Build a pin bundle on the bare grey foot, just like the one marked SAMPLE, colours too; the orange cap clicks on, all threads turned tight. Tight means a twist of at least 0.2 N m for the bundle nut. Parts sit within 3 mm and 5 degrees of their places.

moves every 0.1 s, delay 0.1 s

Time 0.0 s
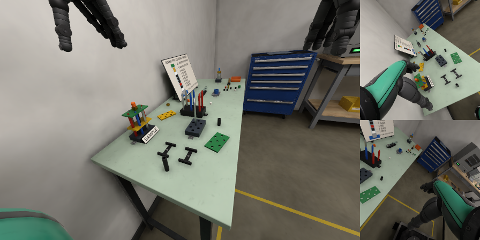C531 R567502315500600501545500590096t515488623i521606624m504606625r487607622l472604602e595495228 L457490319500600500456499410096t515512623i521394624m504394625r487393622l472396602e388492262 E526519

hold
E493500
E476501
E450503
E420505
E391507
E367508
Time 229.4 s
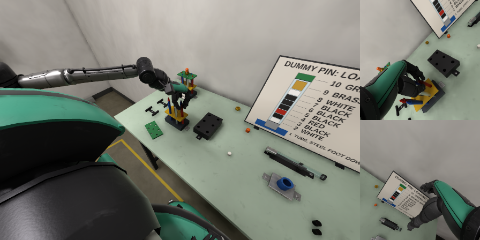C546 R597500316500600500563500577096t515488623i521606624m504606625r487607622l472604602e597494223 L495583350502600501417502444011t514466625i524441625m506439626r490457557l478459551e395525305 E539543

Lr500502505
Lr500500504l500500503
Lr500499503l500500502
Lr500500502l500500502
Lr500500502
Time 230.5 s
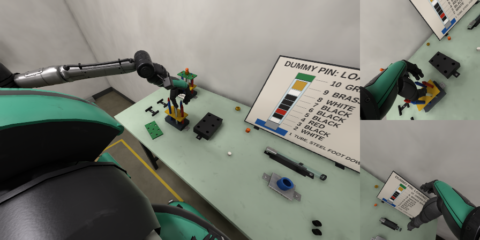C546 R597500316500600500563500577096t515488623i521606624m504606625r487607622l472604602e597494223 L495576350503600501417502444035t515478625i523428625m506428626r490460566l478461559e395525304 E539543

L468478496499501501500i500498500
L455490495499502501500e479495460
L448496494e479497452
L447501494499502501500
L450505494
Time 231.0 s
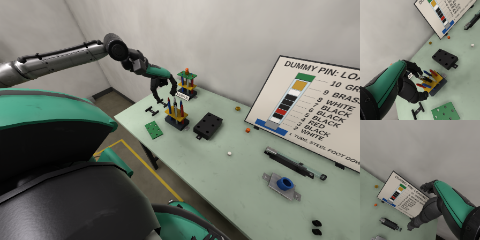C546 R597500316500600500563500577096t515488623i521606624m504606625r487607622l472604602e597494223 L477566348502600500416502445049t515485625i524421625m506421626r490460566l478461559e386522288 E539543

L458514495499501501500
L469525497500501501500
L481537499
L491547500
L498551500e501502508
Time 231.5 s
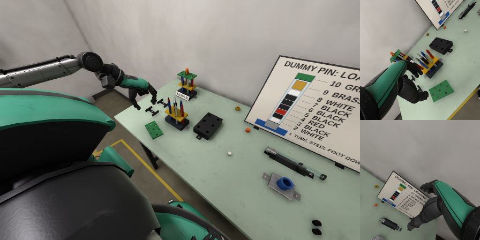C546 R597500316500600500563500577096t515488623i521606624m504606625r487607622l472604602e597494224 L458576346501600500415501447049t515485625i524421625m506421626r490460566l478461559e382521271 E539543

L500551500e502504513
L500543500
L500532499
L500519499500500500500
hold
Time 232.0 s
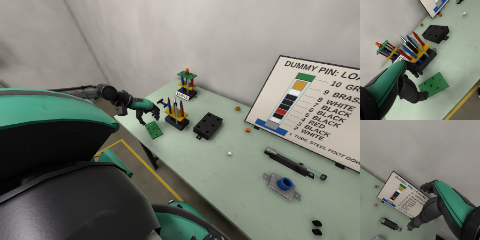C546 R597500316500600500563500577096t515488623i521606624m504606625r487607622l472604602e597494223 L457600346500600500415500447049t515485625i524421625m506421626r490460566l478461559e383522277 E539543

L500501500
hold
hold
hold
L502506500502499501500
L503513500504498501500
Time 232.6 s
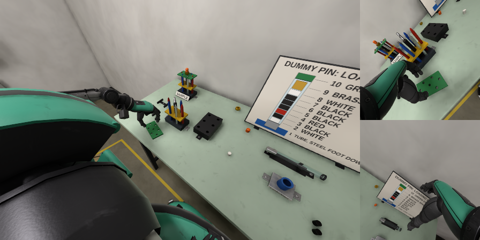C546 R597500316500600500563500577096t515488623i521606624m504606625r487607622l472604602e597494223 L457602346500600500415500447049t515485625i524421625m506421626r490460566l478461559e383522278 E539543

L503518499503498501500
L501520500502499500500
L500518500
L500513500
L500507499
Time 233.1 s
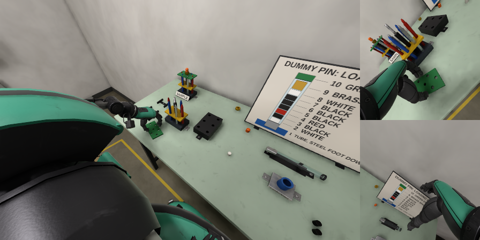C546 R597500316500600500563500577096t515488623i521606624m504606625r487607622l472604602e597494223 L458612346499600504416502445049t515485625i524421625m506421626r490460566l478461559e384521282 E539543

hold
L499502500t501500500
hold
Lt501497500i500503500m500503500
Lt501495500i500505500m500505500
L500501500i500505500m500505500
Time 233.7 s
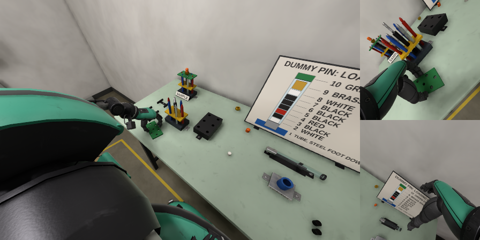C546 R597500316500600500563500577096t515488623i521606624m504606625r487607622l472604602e597494224 L458612346499600504416501446047t514485624i524423625m506423626r490460566l478461559e384521283 E539543

Li500505500m500505500
Lt501495500i500505500m500501499
Li500505500
L499501500t501495500i499500500
Lt501492499i499503499m500505499r500500499
Lt501484497i499508498m500509498r500500497l501500498
Lt502477495i499512498m500511498
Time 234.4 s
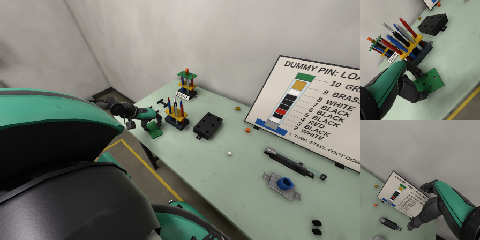C546 R597500316500600500563500577096t515488623i521606624m504606625r487607622l472604602e597494224 L458612346499600504416501446041t514483625i523427625m506426625r490460566l478461559e384521283 E539543

Lm500507498r500500497l501500497
Lr500500497
Lr500500497l500500498
Lt504482496i498514497r500500497l500500498
Lr500500497l500499498
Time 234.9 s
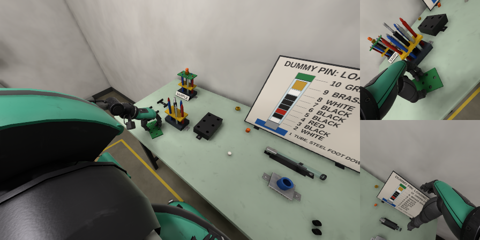C546 R597500316500600500563500577096t515488623i521606624m504606625r487607622l472604602e597494224 L458612346500600504416502445033t512478624i524425626m506436622r490460561l479460555e384521283 E539543

hold
Lr500499497l500499498
hold
hold
Lr500499499l500499499
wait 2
L500500500r499499499l500500499
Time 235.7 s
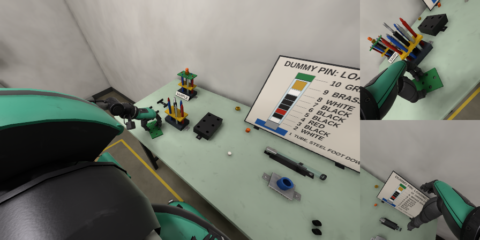C546 R597500316500600500563500577096t515488623i521606624m504606625r487607622l472604602e597494223 L458612346500600504416502445033t512478624i524424626m506436622r490458556l478458551e384521283 E539543

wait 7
Lt504483496i498514497r500499500
Lt504490498i499509498m500495501r500500502l500501501
Lt503502500i499500499m500487503r500501506l501501503
Lt503509501i499494500m500483503r500503507l501502508
Lt503511501i499493500r500501507l501501505
Lt502511500i500494500
Lt501507499m500496500r500500502l500500502
